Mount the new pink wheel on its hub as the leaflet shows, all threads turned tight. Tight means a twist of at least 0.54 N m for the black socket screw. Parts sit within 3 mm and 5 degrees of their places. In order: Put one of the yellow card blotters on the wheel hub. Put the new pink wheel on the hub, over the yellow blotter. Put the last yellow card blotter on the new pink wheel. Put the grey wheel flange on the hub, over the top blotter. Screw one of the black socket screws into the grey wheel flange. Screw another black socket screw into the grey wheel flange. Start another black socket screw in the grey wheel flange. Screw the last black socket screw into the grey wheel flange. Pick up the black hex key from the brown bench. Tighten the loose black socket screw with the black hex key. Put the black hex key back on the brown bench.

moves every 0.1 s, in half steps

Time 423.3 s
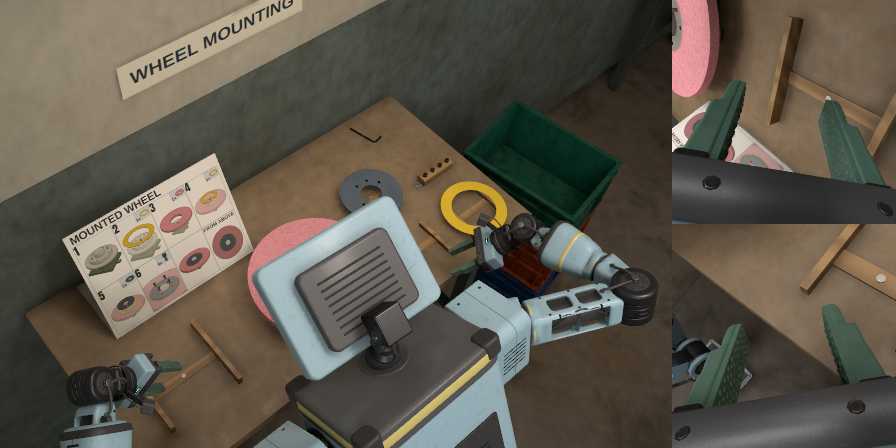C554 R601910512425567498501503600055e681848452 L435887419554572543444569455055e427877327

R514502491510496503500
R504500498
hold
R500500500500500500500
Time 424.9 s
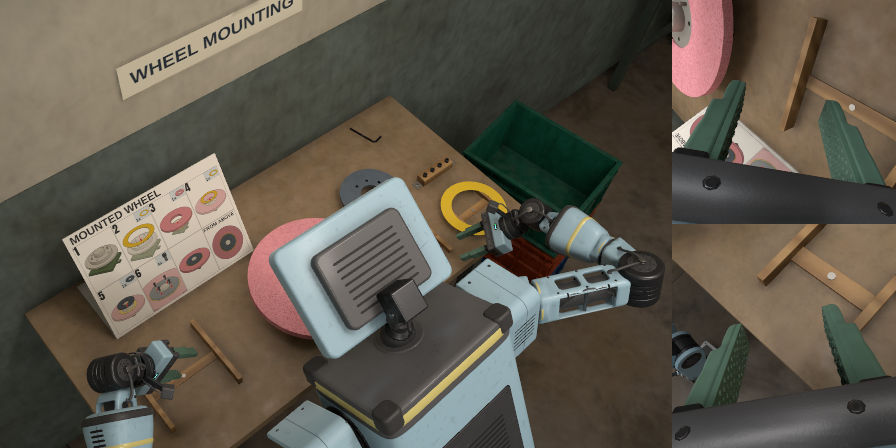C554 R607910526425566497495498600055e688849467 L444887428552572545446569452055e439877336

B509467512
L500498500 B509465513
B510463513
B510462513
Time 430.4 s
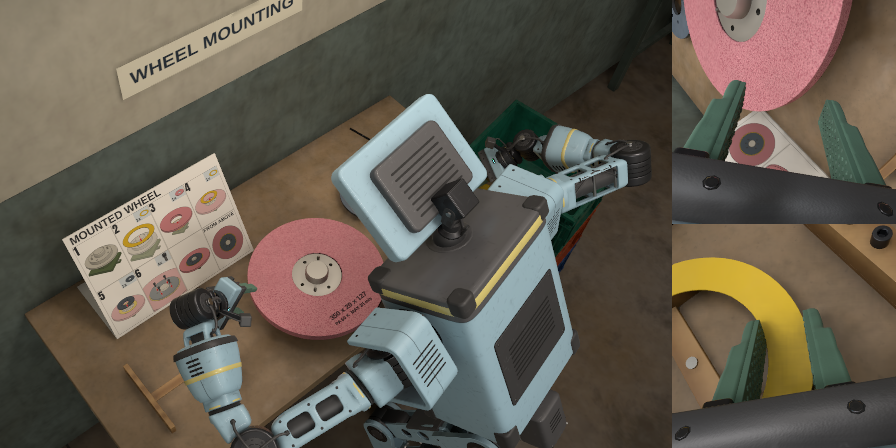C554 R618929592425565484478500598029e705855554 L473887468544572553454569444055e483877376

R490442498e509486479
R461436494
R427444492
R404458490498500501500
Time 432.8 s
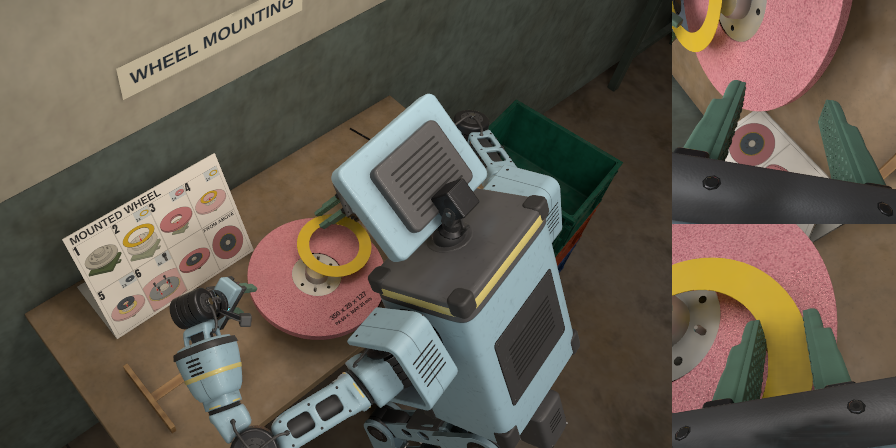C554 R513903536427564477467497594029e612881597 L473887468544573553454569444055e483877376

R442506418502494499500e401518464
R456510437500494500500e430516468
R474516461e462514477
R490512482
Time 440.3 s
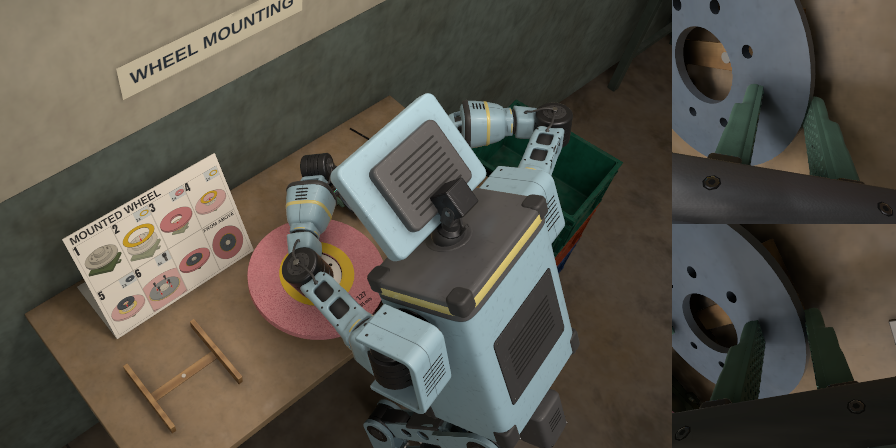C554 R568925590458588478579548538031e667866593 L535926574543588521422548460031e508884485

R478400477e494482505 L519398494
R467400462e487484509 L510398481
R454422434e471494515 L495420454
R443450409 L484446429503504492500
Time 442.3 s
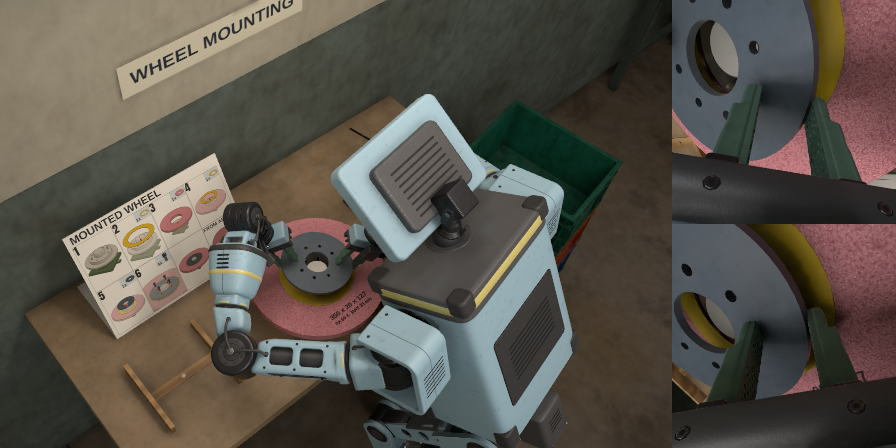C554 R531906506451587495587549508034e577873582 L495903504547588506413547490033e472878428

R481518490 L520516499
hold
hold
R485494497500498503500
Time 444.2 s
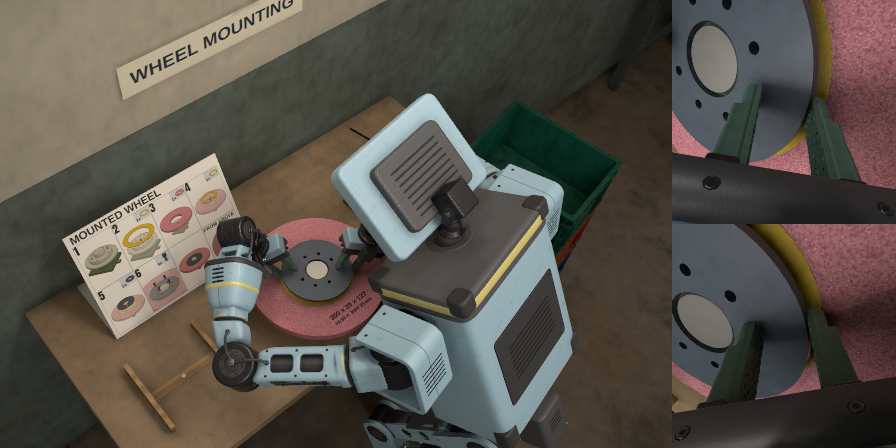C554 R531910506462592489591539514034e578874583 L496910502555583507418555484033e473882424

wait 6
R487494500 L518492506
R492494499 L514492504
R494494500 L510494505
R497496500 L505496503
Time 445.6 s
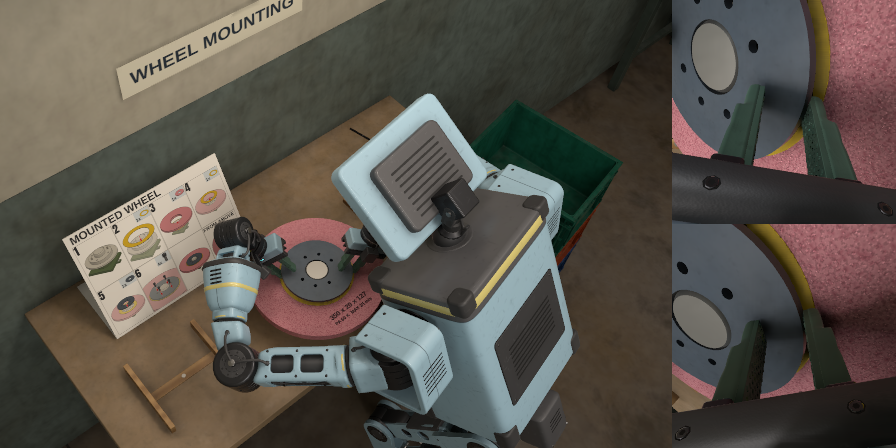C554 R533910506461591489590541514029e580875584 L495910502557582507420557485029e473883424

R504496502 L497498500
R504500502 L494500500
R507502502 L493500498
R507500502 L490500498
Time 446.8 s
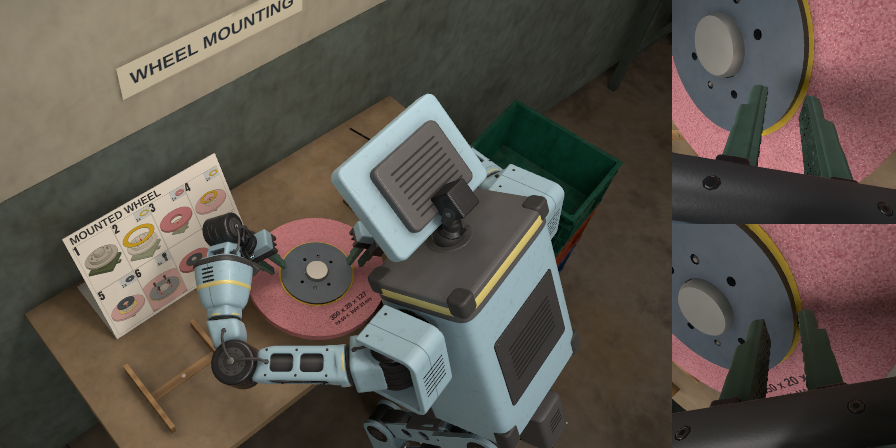C554 R538904509460591488589541517022e582872586 L489905501557582507420558486025e472880424

R527480553503474495500 L473464487501514510500e489450499
R529490567503466495500 L477476480502522517500e489444494
R527494574503464495500 L485488476501528520500e492454494
R528496576505464493500 L486494475501532523500e495458494
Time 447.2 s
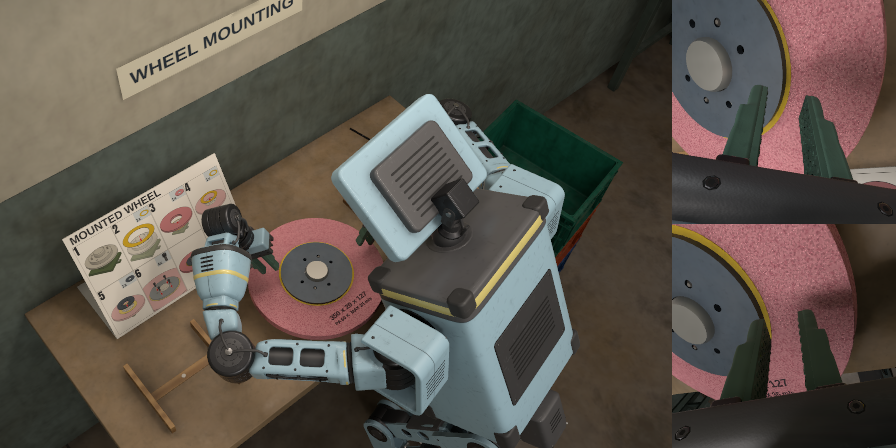C554 R544902524468593482584537539022e599869596 L485900496547588499412547501025e470870423

R528496576505462493500 L486496475501532523500e496462493
R530496575506462495500 L485494473503532521500e497458487
R530498575506462495500 L485496473503532521500e498466486
R533498572506462495500 L485494476505532522500e499468480
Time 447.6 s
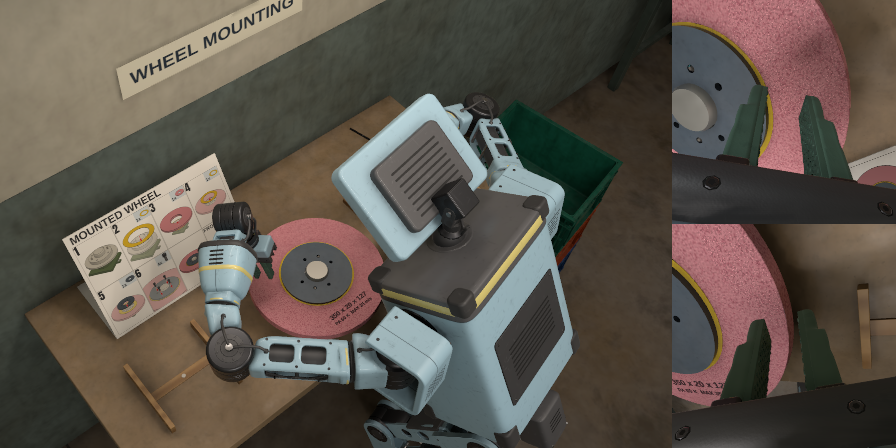C554 R551901540478595478571531563022e617867601 L481899491530595492408531524025e469861421

R534500573506462495500 L486496478506532522500e500466482
R536502572507462496500 L486494478507530520500e500474476
R537502571507462496500 L487492479509532519500e502482477
R540504568507462496500 L486494478509532519500
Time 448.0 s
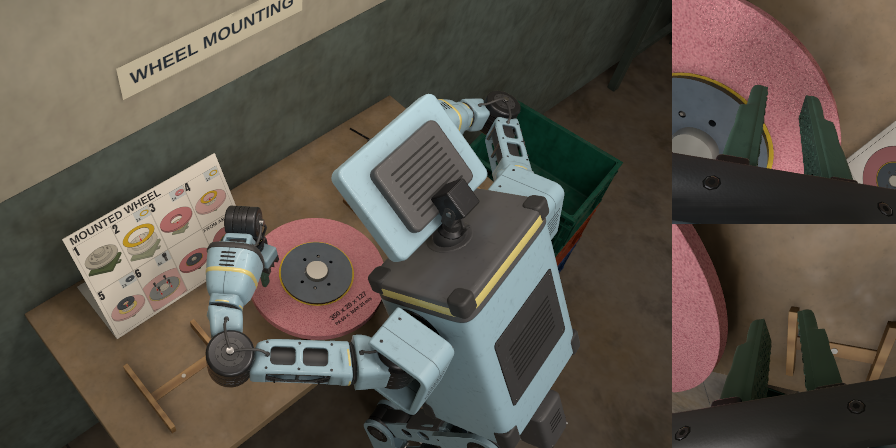C554 R559902555487597478552526582022e631866602 L479898486513599492413515547025e469856416

R540502568507462499500 L485492479511532519500
R543506568509462498500 L487494479513530518500
R543504568509462498500 L487492482513532518500
R545506564509462498500 L487492482514532517500
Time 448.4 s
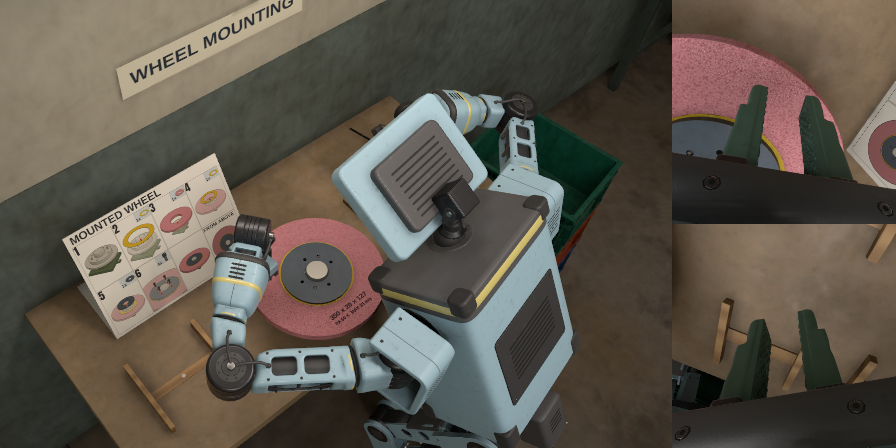C554 R568903570495598480527520594022e642865601 L476896482497600500426498567025e470855408

R548508564507464499500 L488492484514530517500
R548508564507464499500 L490492482516530515500
R549508563508462501500 L490492482516532513500
R551510559508462501500 L490494482518532511500
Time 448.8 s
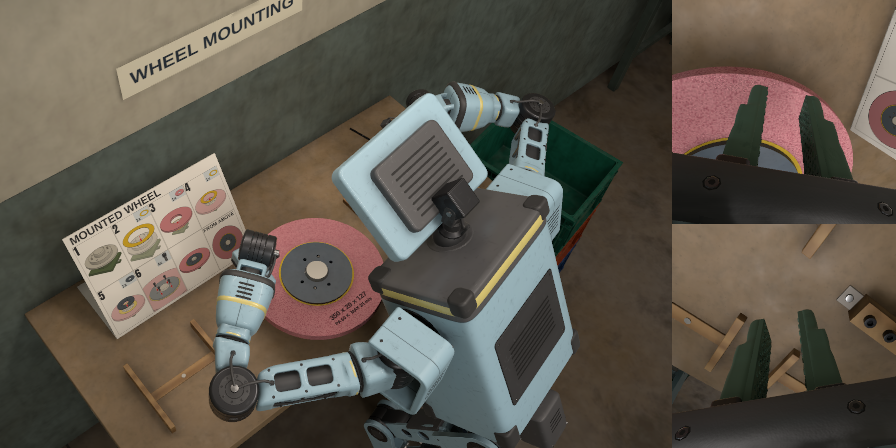C554 R579904583500599485500515599022e653864599 L473894478488598514445482581025e472856397

R552512561508462501500 L491492484518532511500
R554512559508462501500 L491492484519532510500
R555512558507462502500 L491492484521532509500
R557512557508462503500 L491492484522530507500
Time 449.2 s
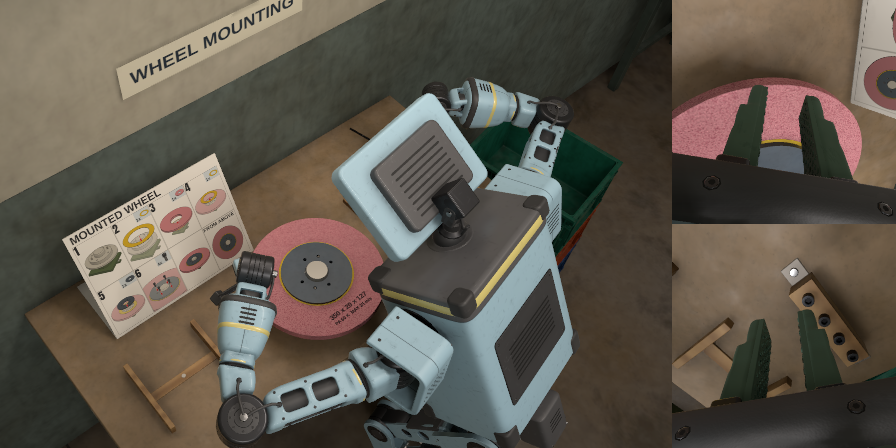C554 R591907596502600491472509596022e664862595 L471893474486594532468465588025e477858384

R557514554508462503500 L494490484521530506500
R557514554508462503500 L494490484521532506500
R557514554508462503500 L494490484521532506500
R557516554508464503500 L494490484521530506500
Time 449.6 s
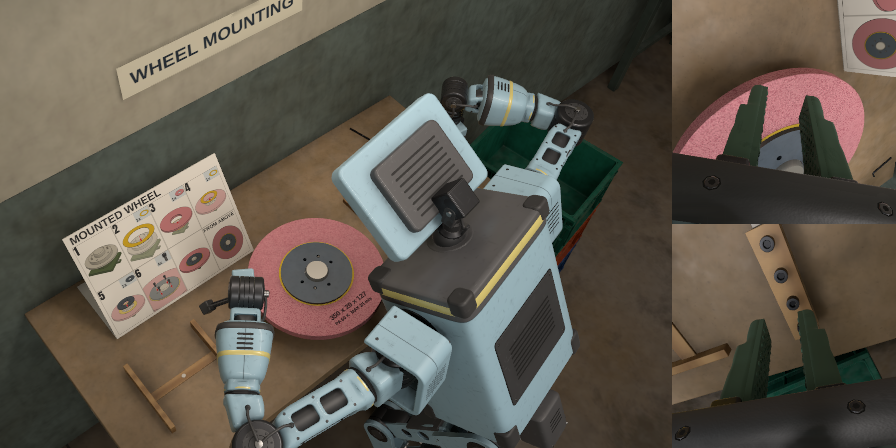C554 R603910608501600497446503584022e675858589 L470891471491587549490451586025e484859371

R553520549507466502500 L494490484521530506500
R534530534504476502500 L497492487517524504500
R516538515e509504495 L498496491513518502500
R504528505 L497498497
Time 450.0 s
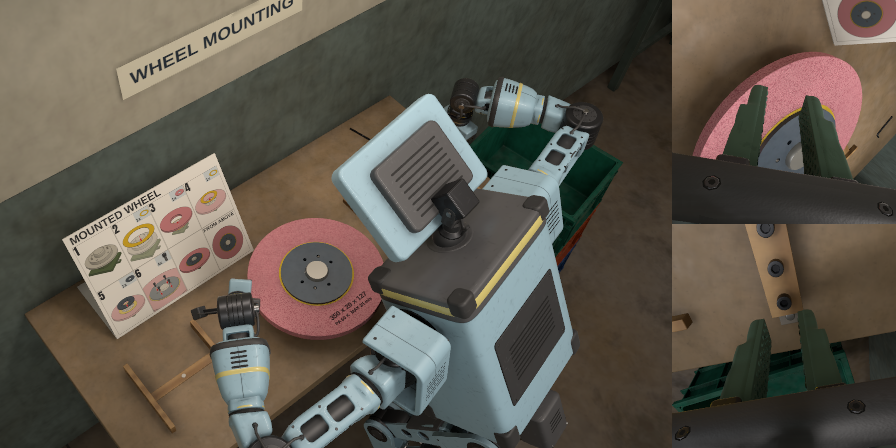C554 R610917614500600500435500576022e680856585 L469889468498581559505441581025e490859363

R500510500
hold
hold
R500518500
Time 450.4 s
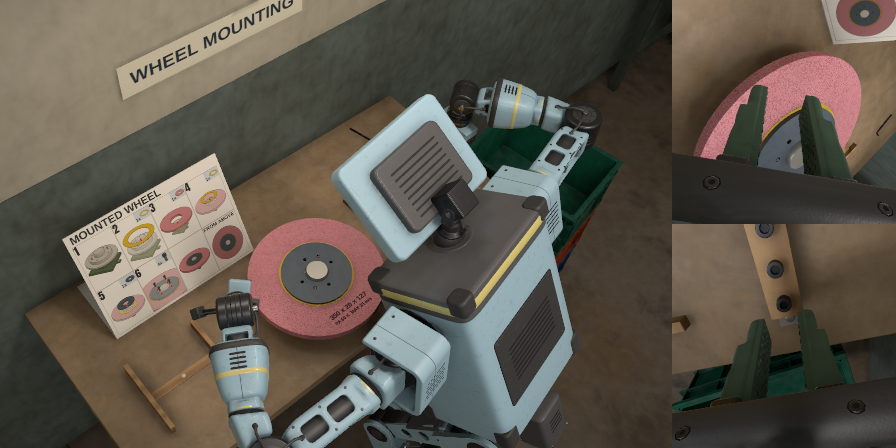C554 R609918614500600500435500576022e680857585 L469889468498581559505441581025e491859363

R500534500
R499536498
R497532500
R500526500
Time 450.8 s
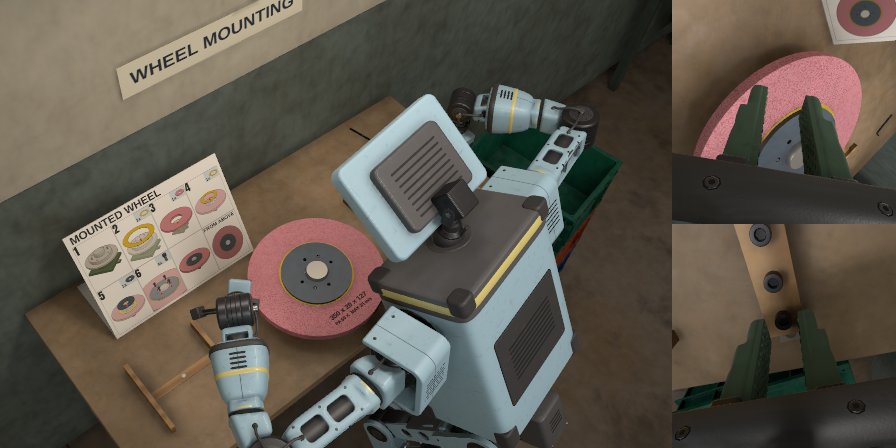C554 R609925614500600500435500576022e680858586 L469889468498581559505441581025e490859363

R500518500
R500508500
hold
hold
R500500500500498500478
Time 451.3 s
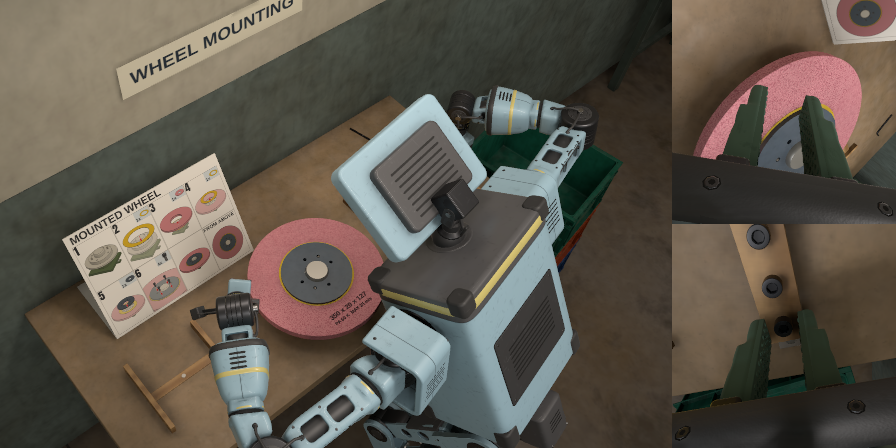C554 R609927614500600500436500576022e679858586 L469889468498581559505441581025e490859363

hold
hold
hold
hold
hold
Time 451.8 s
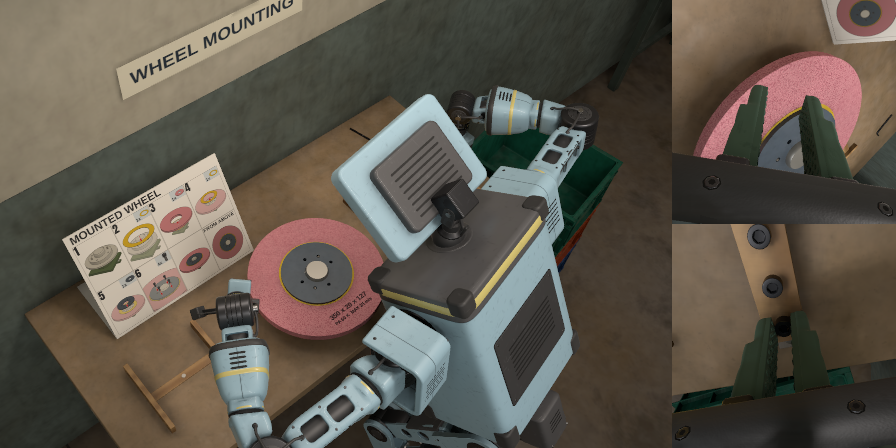C554 R609927614500600500435500576012e679858586 L469889468498581559505441581025e490859363

R500480500
R500460500
R500448500
R496450495
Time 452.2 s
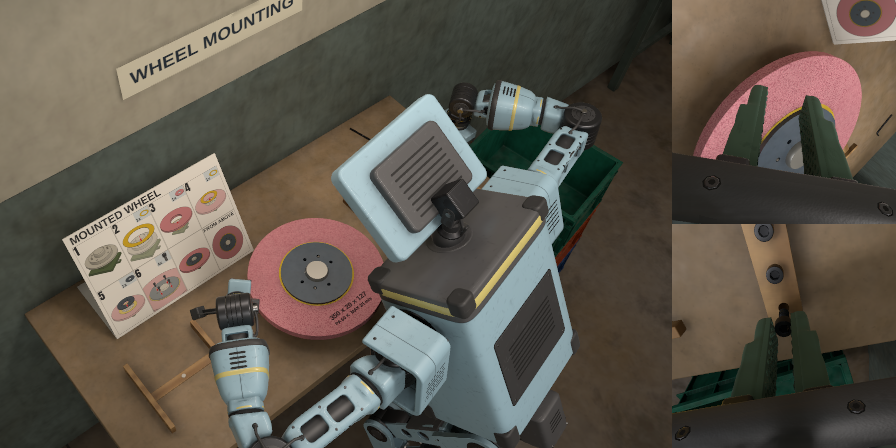C554 R609918614500600500435500576012e680857585 L469889468498581559505441581025e490859363

R483458483
R468468466
R450476445
R434480427
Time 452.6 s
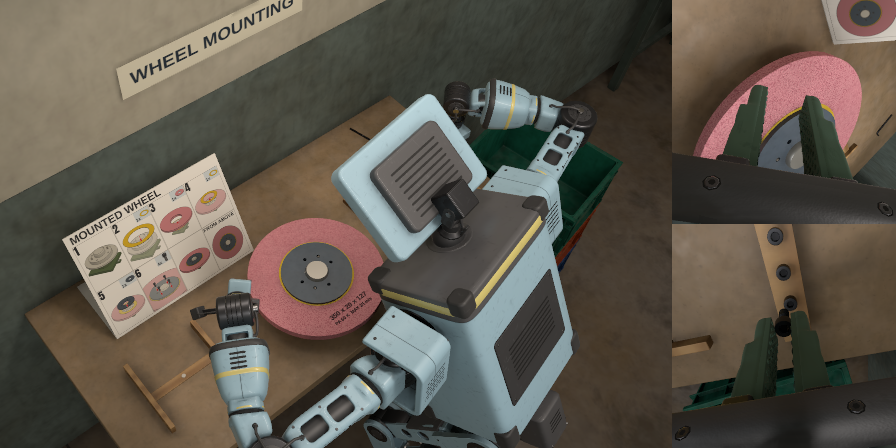C554 R601912604500600500435500576012e677858587 L469889468498581559505441581025e490859363

R428482420
R428482420e435518538
R428482420e424514537
R428482420
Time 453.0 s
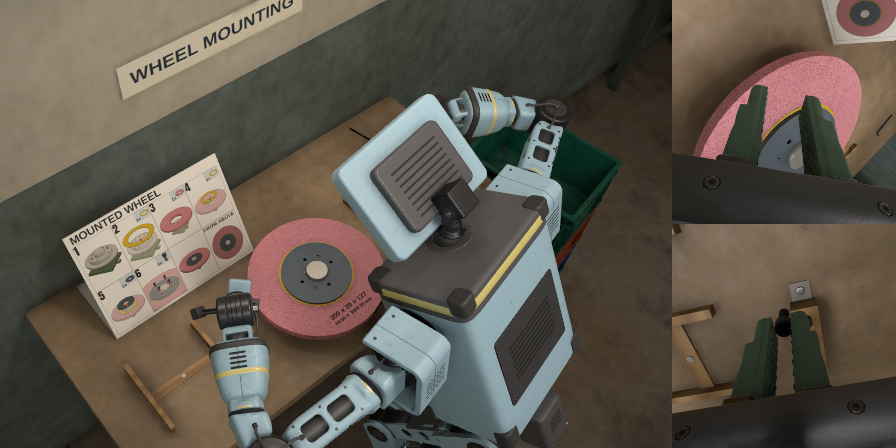C554 R585908587500600501435500576012e663862595 L469889468498581559505441581025e490859363

R427484418
R427484418
R428486420 L500500500
R428486420498502501500e387506513
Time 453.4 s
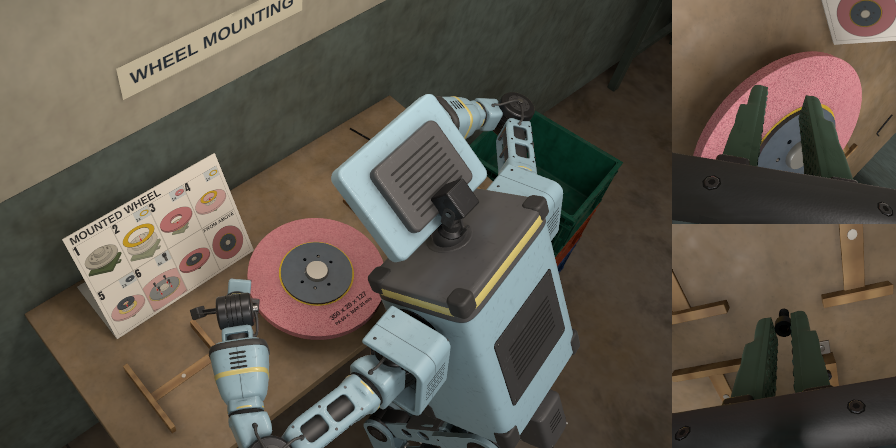C554 R570904569500600501435500576012e640866601 L469889468498581559505441581025e490859363

R427488418
R428490417
R429492418e383482487
R428492420500500500500e384472479
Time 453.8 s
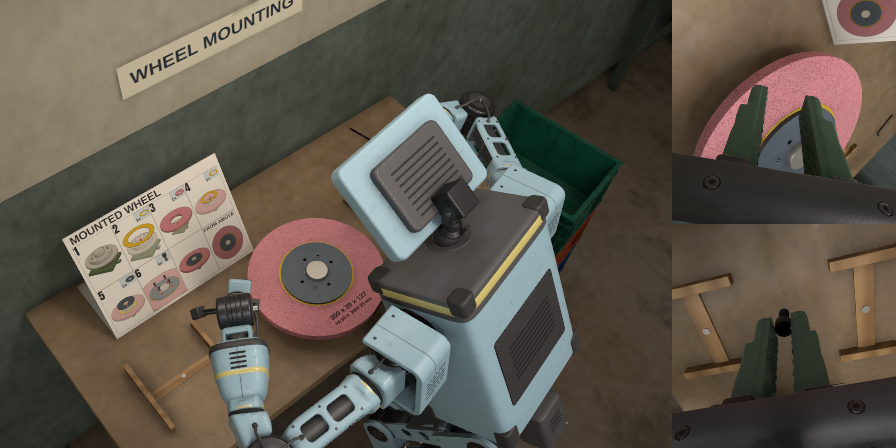C554 R554902552500600501435500576012e614865601 L469889468498581559505441581025e491859363

R428494420e386482469
R428496417e394480462
R427498418e401466456
R428500420
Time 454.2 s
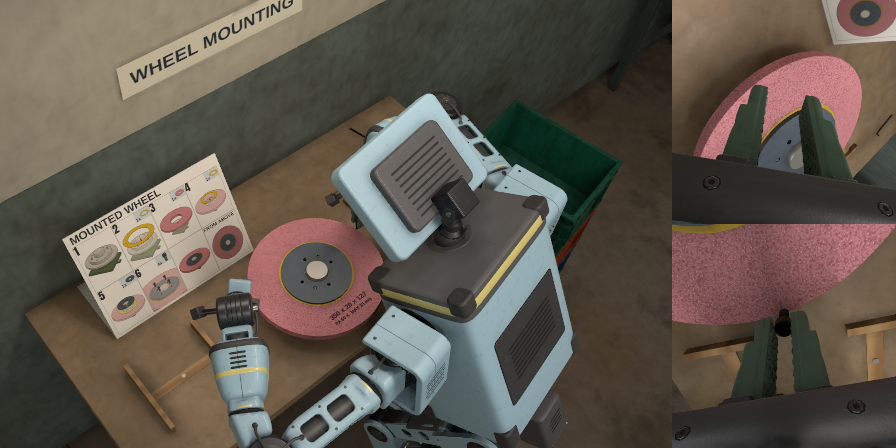C554 R538902534501600501435500576012e590859592 L469889468498581559505441581025e491859363

R428502420
R427502418
R427502418
R428504420
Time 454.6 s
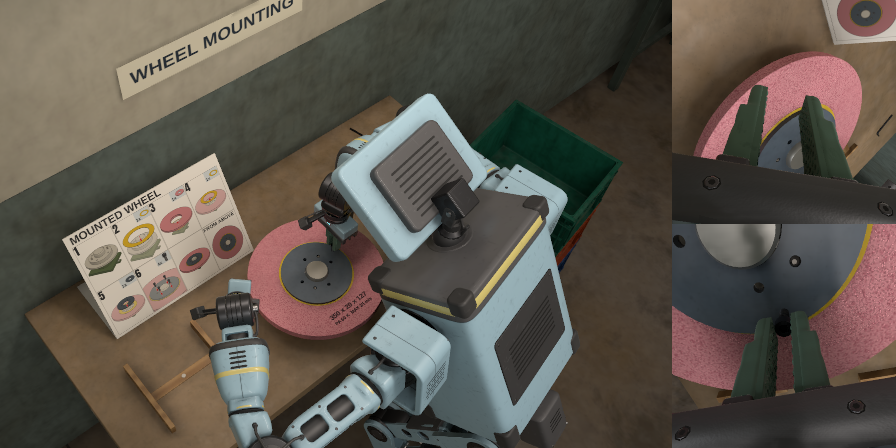C554 R522902516501600500435500576012e571858578 L469889468498581559505441581025e491859363

R428504420
R428504420
R433504426
R444508438
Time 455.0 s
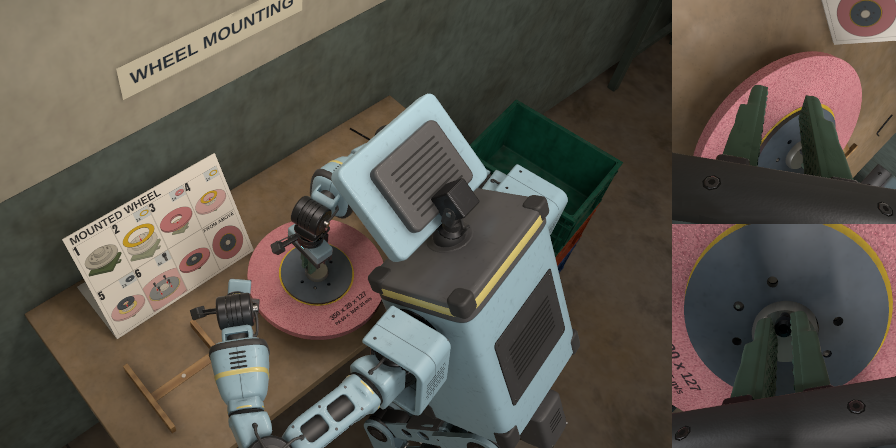C554 R507903500501600500435500576012e557858560 L469889468498581559505441581025e491858363

R465520462
R484530485
R497522497
hold
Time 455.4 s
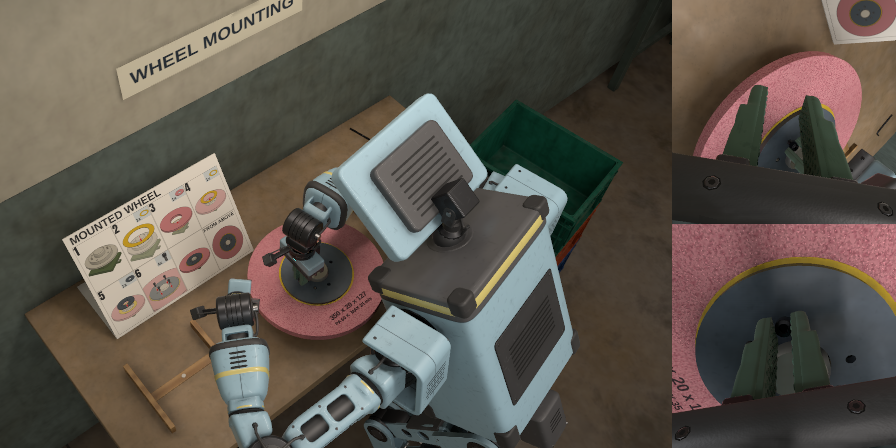C554 R504907496500600500435500576012e554860554 L469889468498581559505441581025e491859363

hold
hold
R498498501
R498492501
R500488500
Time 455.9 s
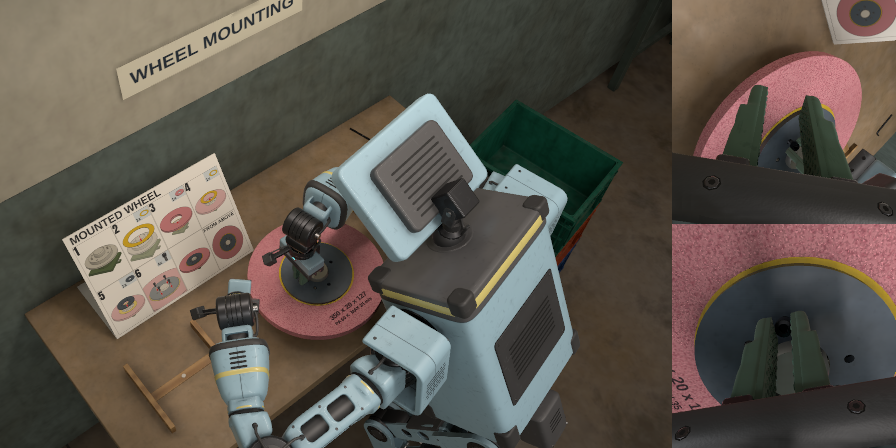C554 R504907496500600500435500576012e554860554 L469889468498581559505441581025e491859363

R500488500
R500490500
hold
R500500500
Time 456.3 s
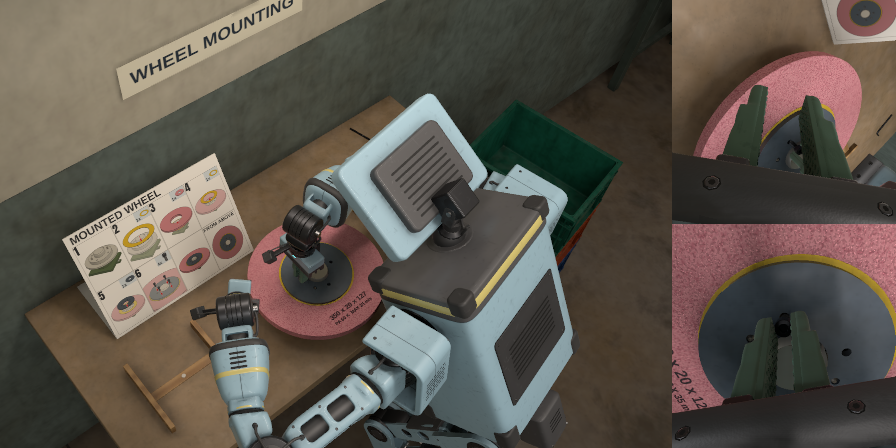C554 R504905496500600500435500576012e554859554 L469889468498581559505441581025e491858363

R500504500
R500506500
R500508500
R500508500
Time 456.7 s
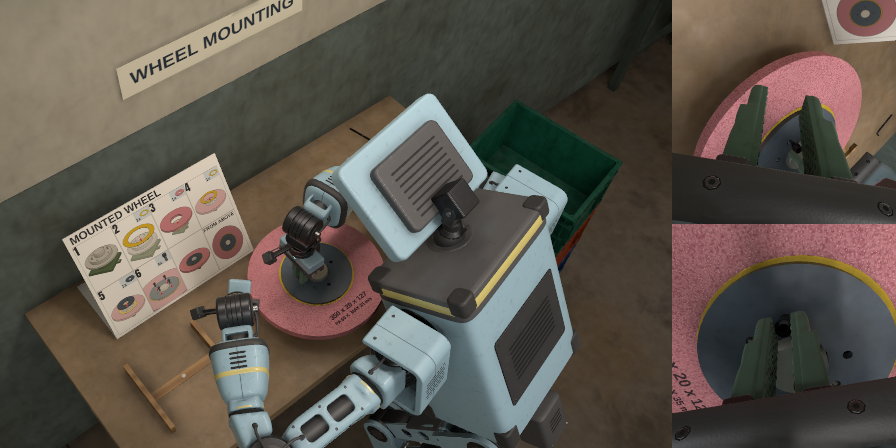C554 R504906496500600500435500576012e554859554 L469889468498581559505441581025e491859363

R501506502
R503504503
R503504503
R504504502
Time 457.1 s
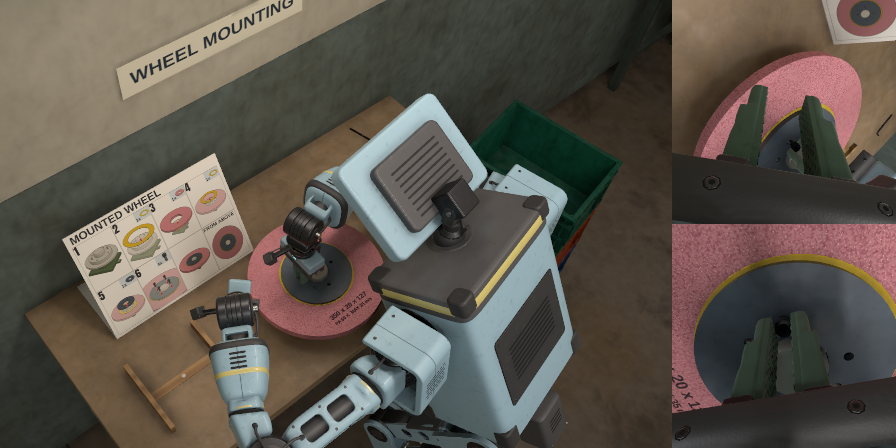C554 R504907497500600500435500576012e554860554 L469889468498581559505441581025e491858363

R505504503
R505504503
R503506503
R503510503
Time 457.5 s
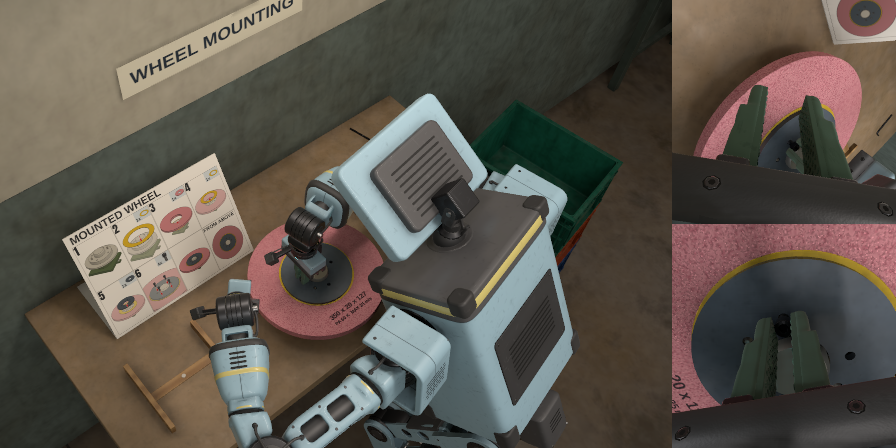C554 R505908497500600500435500576012e555860555 L469889468498581559505441581025e491858363

R501510502
R500510503
R500500500
R500500503
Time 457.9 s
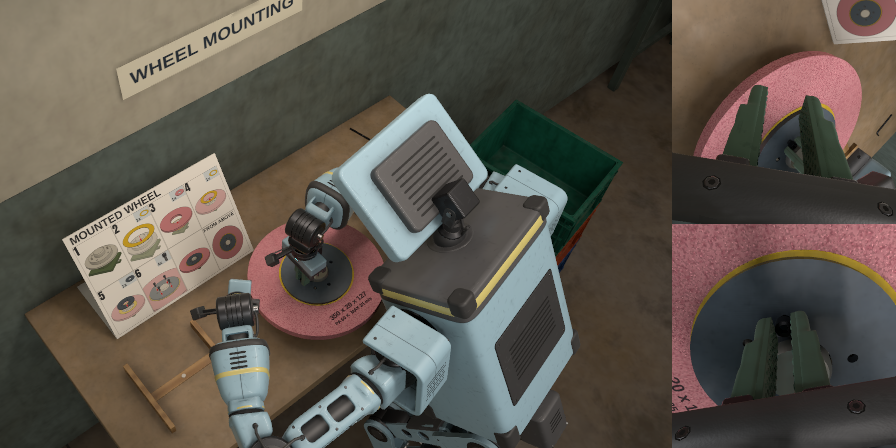C554 R505909497500600500435500576012e555861555 L469889468498581559505441581025e491858363

hold
hold
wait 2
R501504504500500500510
R503506503500500500503
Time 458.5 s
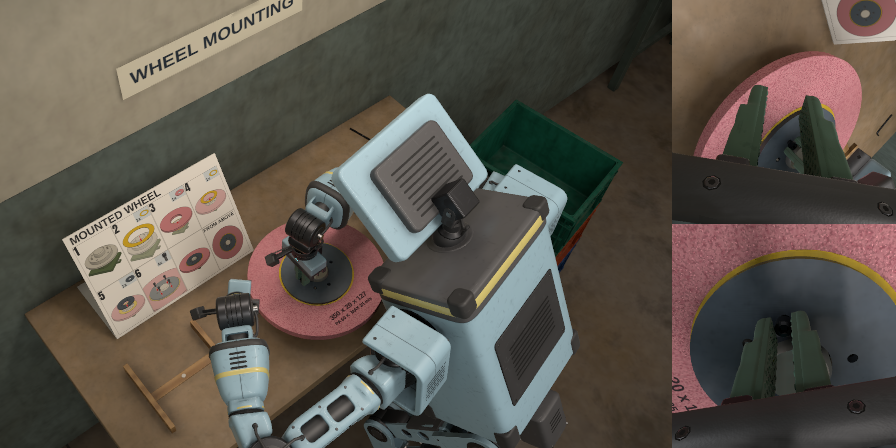C554 R505909497500600500435500576016e555861556 L469889468498581559505441581025e491858363

R506508498
R509504492
R514502498
R520502504
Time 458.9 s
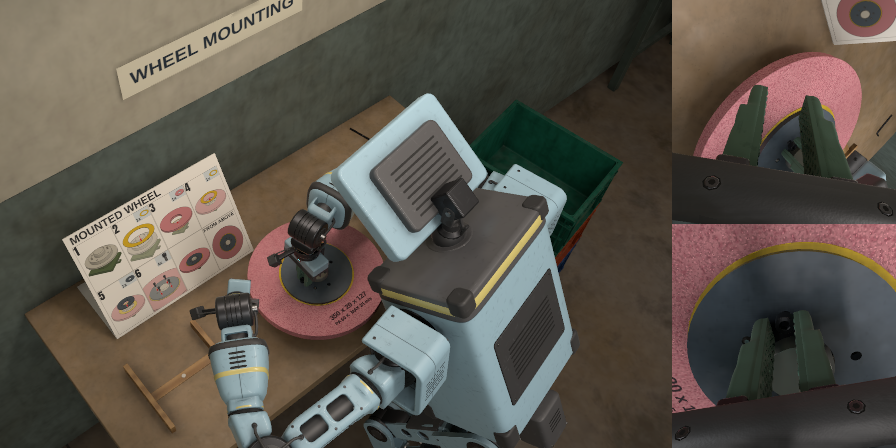C554 R507910498499600500436499577016e555861557 L469889468498581559505441581025e491858363

R508502512
R490502516
R473502502
R462500483
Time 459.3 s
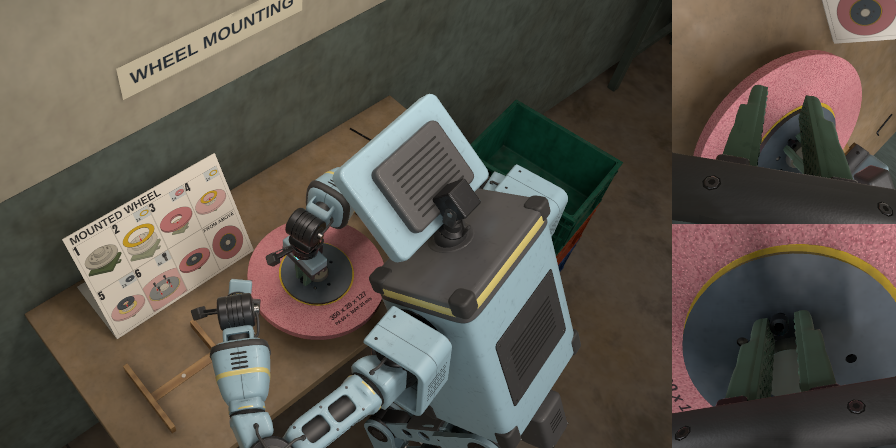C554 R505910497501600499435501576017e555862556 L470889468498581559505441581025e491859363

R475500474
R500500479
R527500501
R538498523500500500500
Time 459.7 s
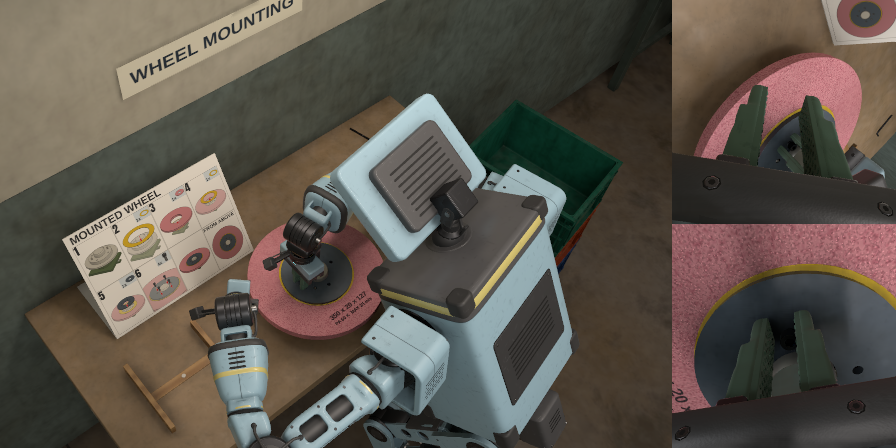C554 R505910496499600500435499576017e554862554 L469889468498581559505441581025e490859363

R526498530
R498498523
R473500502
R462500483
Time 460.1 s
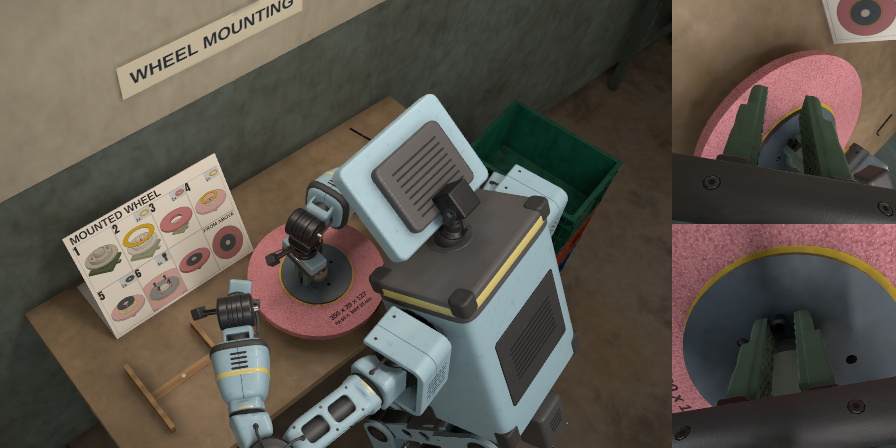C554 R506910498501600499435501576017e555862556 L470889468498581559505441581025e491859363

R475500474
R501500480
R528498502
R539498524
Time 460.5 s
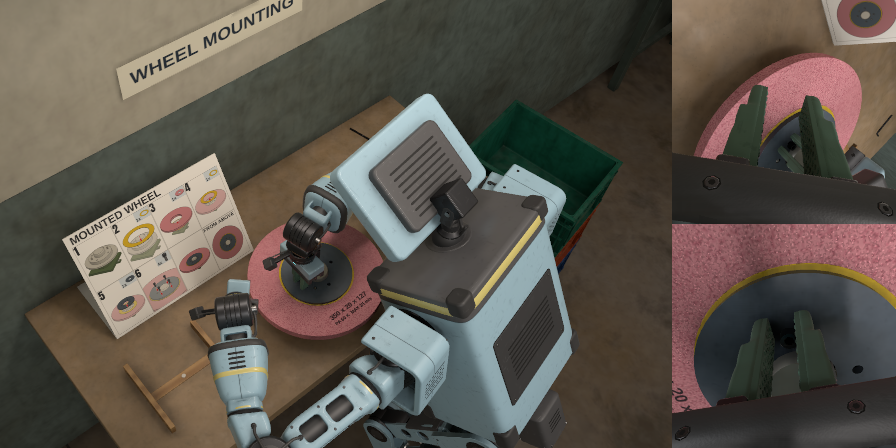C554 R505910496500600500435499576016e554862554 L469889468498581559505441581025e490859363

R526498530
R497498521
R473498502
R462500483
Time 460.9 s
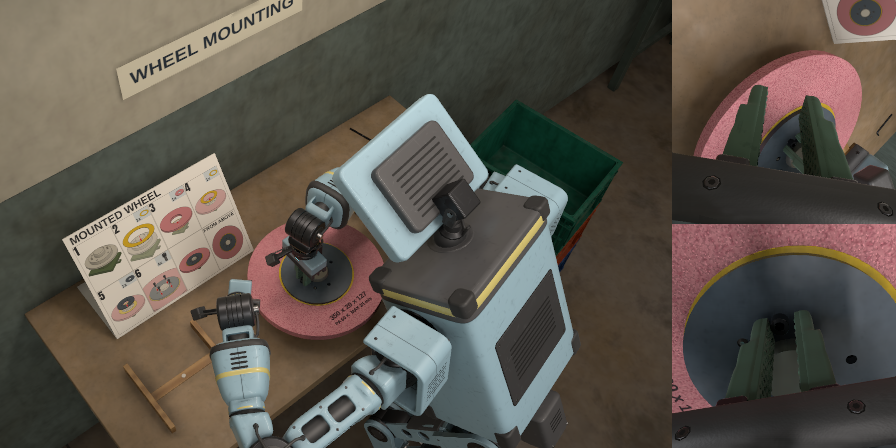C554 R505910497501600500435501576017e555862556 L470889468498581559505441581025e491859363

R476500476
R501500480
R527500501
R538498523
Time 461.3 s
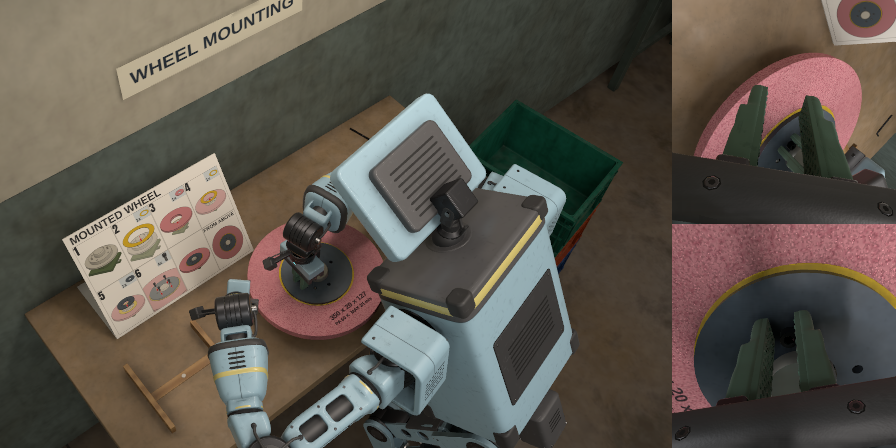C554 R505910496500600500436499576016e554862554 L469889468498581559505441581025e491858363

R526498530
R498498523
R473500502
R462500483
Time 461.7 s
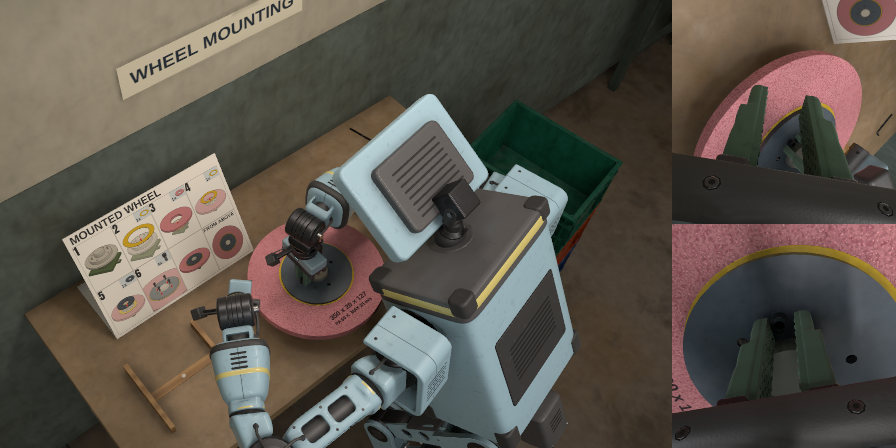C554 R505910497501600499435501576017e555862556 L470889468498581559505441581025e491858363

R475500474
R501500480
R530500501
R538498523
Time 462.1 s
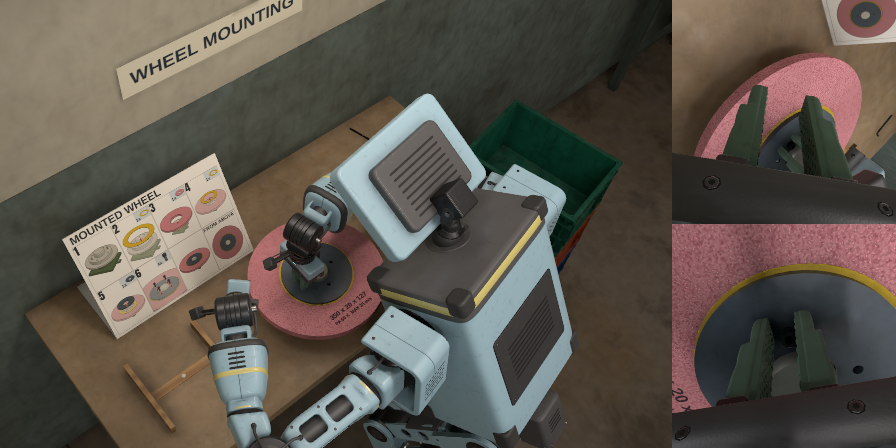C554 R505910496499600500436499576017e554862554 L469889468498581559505441581025e491859363

R526498530
R498498523
R473500502
R462500483
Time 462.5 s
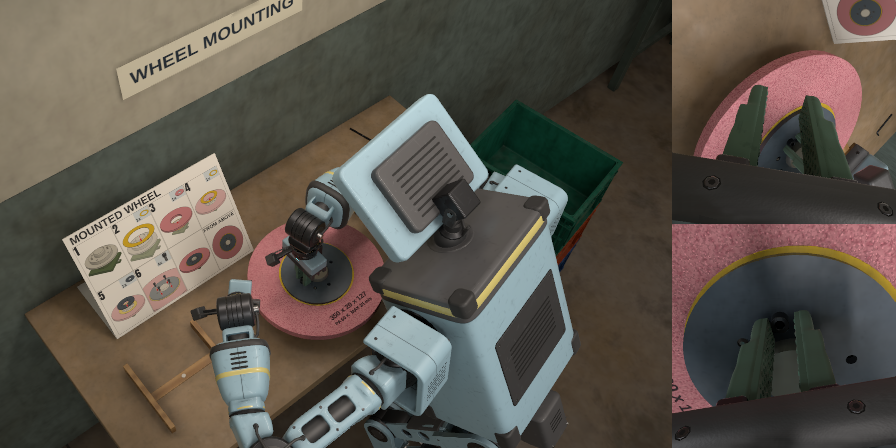C554 R505910497501600499435501576017e555862556 L470889468498581559505441581025e491858363

R476500476
R501500480
R528500499
R540498521
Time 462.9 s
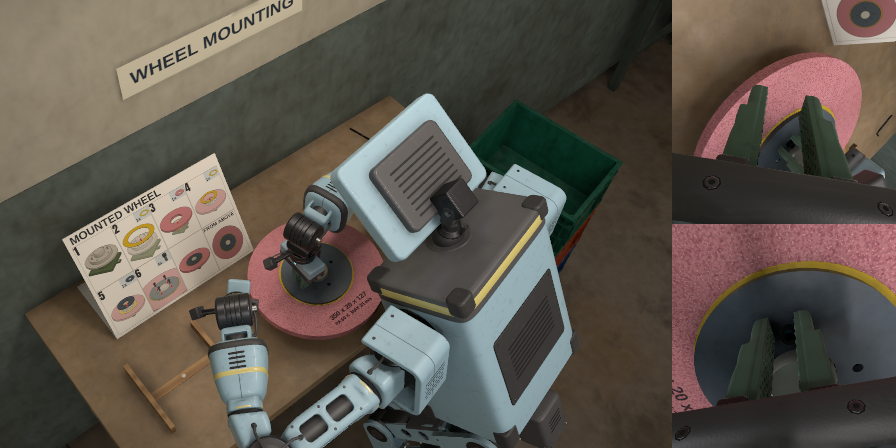C554 R505910496499600500436499576017e554861554 L469889468498581559505441581025e490858363

R525500529
R497500524
R471500504
R462500483
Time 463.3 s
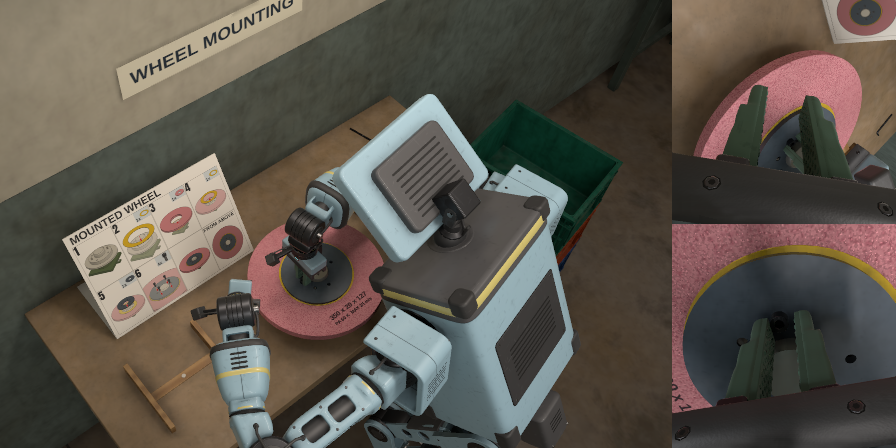C554 R505910497501600499435501576017e555862556 L470889468498581559505441581025e491859363

R475500474
R500500479
R528500499
R540500521
